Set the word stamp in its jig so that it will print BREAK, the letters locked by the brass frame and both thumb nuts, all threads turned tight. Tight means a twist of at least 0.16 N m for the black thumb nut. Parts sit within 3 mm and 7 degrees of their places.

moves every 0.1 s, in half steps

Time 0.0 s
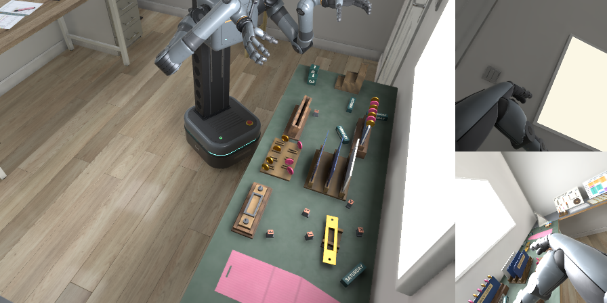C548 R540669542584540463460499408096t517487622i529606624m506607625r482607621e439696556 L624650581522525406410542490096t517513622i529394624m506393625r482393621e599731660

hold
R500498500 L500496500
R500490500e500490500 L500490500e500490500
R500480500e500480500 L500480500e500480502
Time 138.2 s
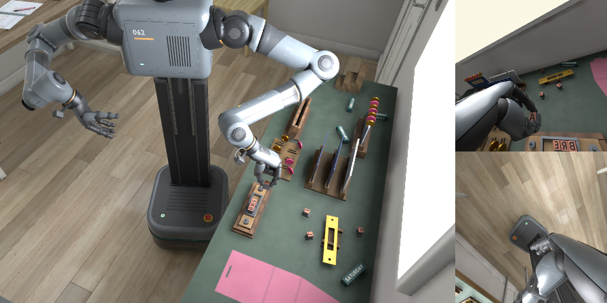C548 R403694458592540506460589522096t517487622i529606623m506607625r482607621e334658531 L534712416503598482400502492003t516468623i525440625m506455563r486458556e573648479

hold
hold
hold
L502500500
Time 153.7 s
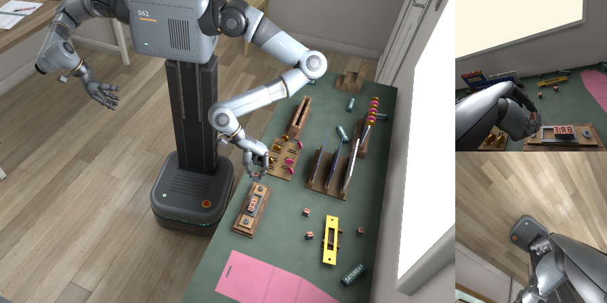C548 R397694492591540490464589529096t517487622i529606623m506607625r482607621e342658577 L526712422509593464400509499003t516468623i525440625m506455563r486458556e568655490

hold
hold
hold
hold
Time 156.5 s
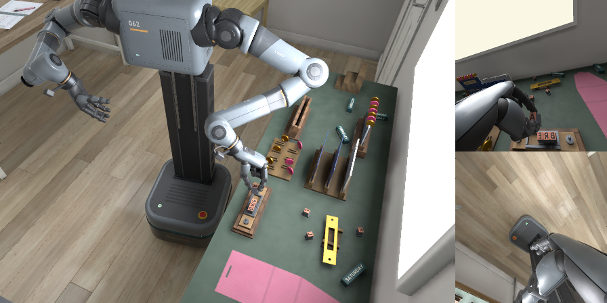C548 R393694476591540489465589528096t517487622i529606623m506607625r482607621e338658560 L524712411510593465401510498003t516468623i525440625m506455563r486458556e566652476

hold
hold
L499500486
L499498478500500502500
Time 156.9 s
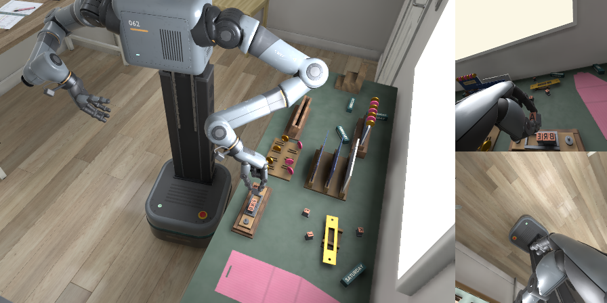C548 R393694476591540489465589529096t517487622i529606623m506607625r482607621e338658560 L524712410510593465401510498003t516468623i525440625m506455563r486458556e566653476

L499498476498498502500
L497502478
L497504486498500498500
hold
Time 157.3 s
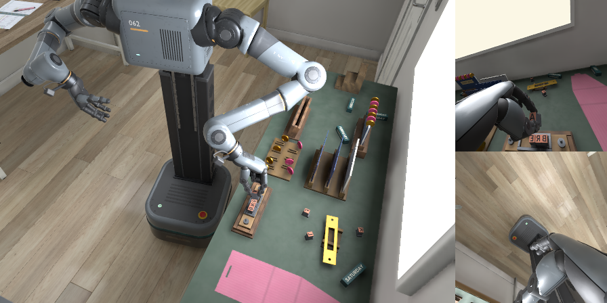C548 R393694476591540489465589528096t517487622i529606623m506607625r482607621e338658560 L524712406510593464401510497003t516468623i525440625m506455563r486458556e564655474

hold
hold
B499500500
B490500500
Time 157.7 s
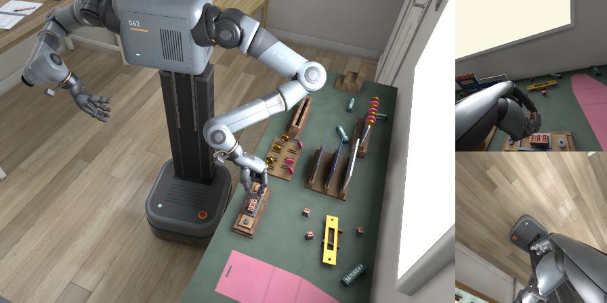C548 R393694476591540489465589529096t517487622i529606623m506607625r482607621e338658561 L524712406510593464401510497003t516468623i525440625m506455563r486458556e564655474

B476500500
B464500500
B461500501
B469500501
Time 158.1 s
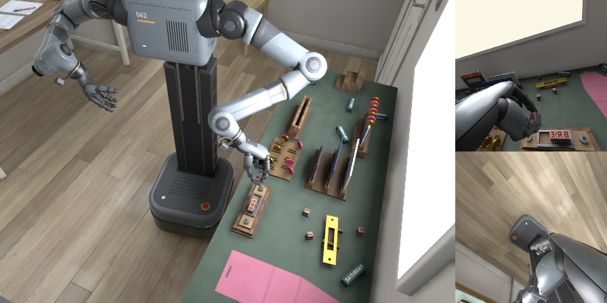C548 R397693492591540489464589528096t517487622i529606623m506607625r482607621e341658574 L527712422510593464401510497003t516468623i525440625m506455563r486458556e567655487

B485500501
hold
hold
hold
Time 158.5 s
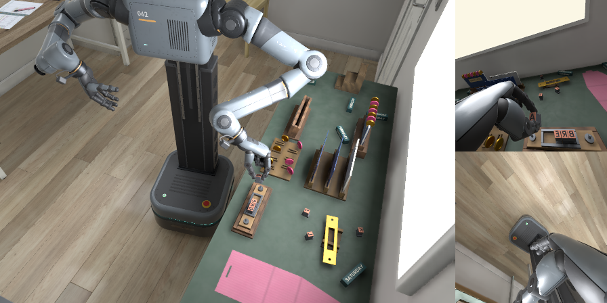C548 R397694492591540490465589529096t517487622i529606623m506607625r482607621e342658577 L528713422510593464401510497003t516468623i525440625m506455563r486458556e568654491

L501496506
hold
hold
hold
